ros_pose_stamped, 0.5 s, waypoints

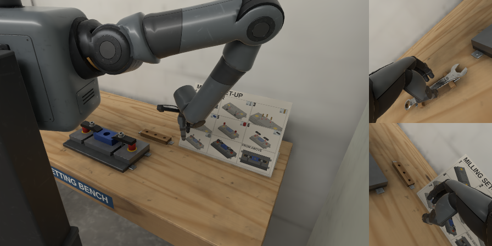R 360 -341 139, 1 -1 -100, 100 0 1, 39, tips 17 19 123, 26 75 125, 6 74 125, -13 40 67. L 571 320 49, 0 0 -100, -92 40 0, 31, tips 17 -23 123, 26 -71 124, 6 -71 124, -13 -40 67. Base. Camera -446 -421 637, 87 9 -49, 11 -99 2
right_pose: {position: {x: 0.3599, y: -0.3414, z: 0.1395}, orientation: {x: 0.708, y: 0.706, z: 0.000, w: 0.004}}
right_gripper: {position: 0.0388}
right_thumb: {thumb_x: 0.0168, thumb_y: 0.0191, thumb_z: 0.1235}
right_index: {index_x: 0.0261, index_y: 0.0747, index_z: 0.1245}
right_middle: {middle_x: 0.0056, middle_y: 0.0742, middle_z: 0.1249}
right_ring: {ring_x: -0.0131, ring_y: 0.0403, ring_z: 0.0666}
left_pose: {position: {x: 0.5714, y: 0.3199, z: 0.0486}, orientation: {x: -0.548, y: 0.836, z: -0.002, w: 0.001}}
left_gripper: {position: 0.0314}
left_thumb: {thumb_x: 0.0169, thumb_y: -0.0230, thumb_z: 0.1232}
left_index: {index_x: 0.0257, index_y: -0.0708, index_z: 0.1245}
left_middle: {middle_x: 0.0056, middle_y: -0.0711, middle_z: 0.1242}
left_ring: {ring_x: -0.0131, ring_y: -0.0402, ring_z: 0.0671}
base: {forward: 0.0000, left: 0.0000, turn_left: 0.000}

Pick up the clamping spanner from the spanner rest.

right_pose: {position: {x: 0.3603, y: -0.3408, z: 0.1400}, orientation: {x: 0.708, y: 0.706, z: 0.000, w: 0.004}}
right_gripper: {position: 0.0390}
right_thumb: {thumb_x: 0.0169, thumb_y: 0.0192, thumb_z: 0.1235}
right_index: {index_x: 0.0257, index_y: 0.0752, index_z: 0.1244}
right_ring: {ring_x: -0.0132, ring_y: 0.0403, ring_z: 0.0661}
left_pose: {position: {x: 0.5716, y: 0.3198, z: 0.0287}, orientation: {x: -0.548, y: 0.836, z: -0.002, w: 0.001}}
left_gripper: {position: 0.0320}
left_thumb: {thumb_x: 0.0171, thumb_y: -0.0220, thumb_z: 0.1236}
left_index: {index_x: 0.0256, index_y: -0.0710, index_z: 0.1245}
left_middle: {middle_x: 0.0056, middle_y: -0.0715, middle_z: 0.1247}
left_ring: {ring_x: -0.0131, ring_y: -0.0402, ring_z: 0.0672}
base: {forward: 0.0001, left: 0.0000, turn_left: 0.000}
